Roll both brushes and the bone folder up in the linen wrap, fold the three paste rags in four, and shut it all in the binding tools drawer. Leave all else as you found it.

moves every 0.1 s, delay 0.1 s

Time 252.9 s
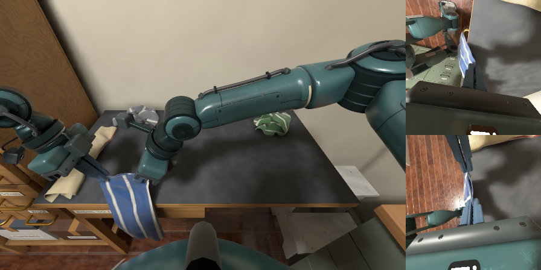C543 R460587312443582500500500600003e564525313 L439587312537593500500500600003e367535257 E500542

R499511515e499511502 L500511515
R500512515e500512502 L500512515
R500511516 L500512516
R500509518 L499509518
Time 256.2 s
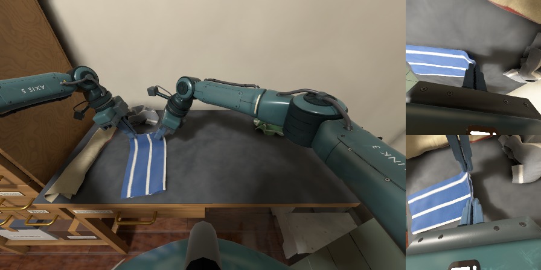C543 R460596360443582500499500600003e550546314 L440596360538593501499500600003e387535293 E500542

R503487487500498499500 L503488486
R502488487 L503489486500499500500
R502490487500498500500 L502491486500499500500
R502494487 L502494486499498500500
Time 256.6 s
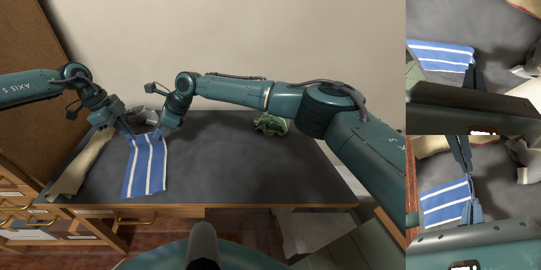C543 R461591354443582499497500600003e554541315 L441591354537593502497499600003e383533288 E500542

R502496487500498500500 L502496486
R503496487 L503496486500499500500
R502496487500498499500 L503496485500498500500
R502496487 L503496485
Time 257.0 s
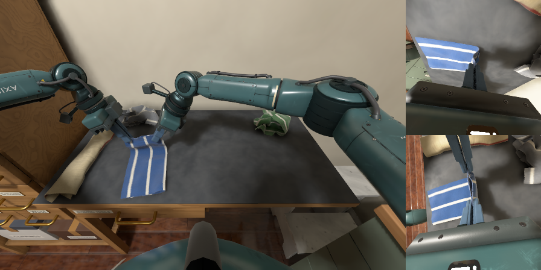C543 R462589349444582497495500600003e558539315 L442589348537593502495500600003e380532284 E500542

R502496487500498500500e506494500 L502497486500499500500
R502496487500498500500e508493499 L502497486500499500500
R503499486e506496500 L503499485500498500500
R503503485499498499500e507498499 L503503483499498500500
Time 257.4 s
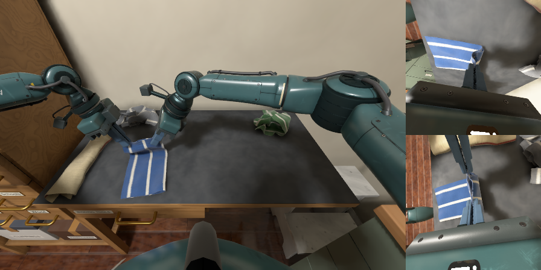C543 R463587343444583496492499600003e561537315 L443588342537593503492500600003e378531280 E500542

R503505485 L503505483499498500500e494499490
R502505485500498500500 L503505483500498500500
R502504485501498500500 L503504484
R503505484500498499500 L503505483500498500500
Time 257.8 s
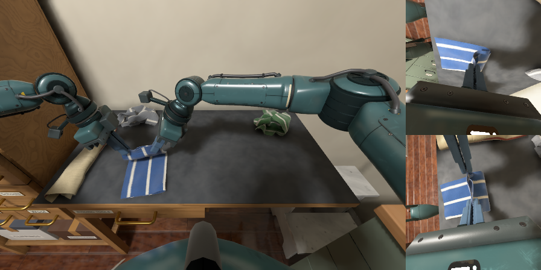C543 R464589337445583495490500599003e563536314 L444589335537593504489500599003e375531276 E500542

R502504485500498499500 L502505484
R502505485500498500500 L503505483499498500500
R502506487 L503506485
R503508488499499500500 L503508487500499500500
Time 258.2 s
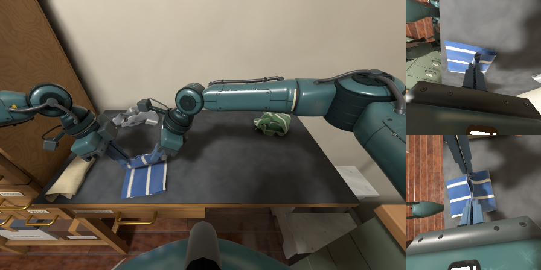C543 R465591331445584493487500599003e565536314 L445592328537593505487500599003e373532272 E500542

R502508489 L502509488
R502509489500499500500 L502508488500499500500
R502509489 L502508488
R502508489500499500500 L502508488
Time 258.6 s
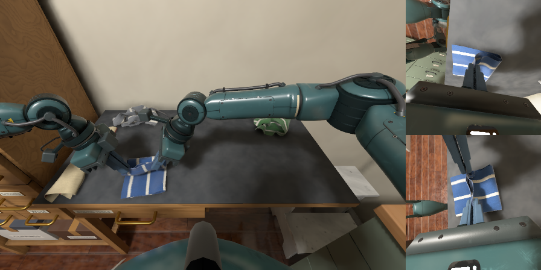C543 R466595326446584492486500599003e567537314 L446595323537593505486500599003e371534270 E500542

R501508489500499499500 L502509488500499500500
R502509489500499499500e500498500 L502509488
R502509488500499500500 L502508488
R502508489 L502508488
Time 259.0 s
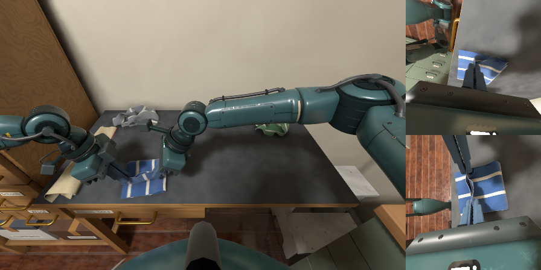C543 R466599321446584492485500599003e567538314 L447599318537593506485500599003e370535267 E500542

R502508489 L502508488
R502507490 L502508489
R501505493 L501505493
L500502497500500500507
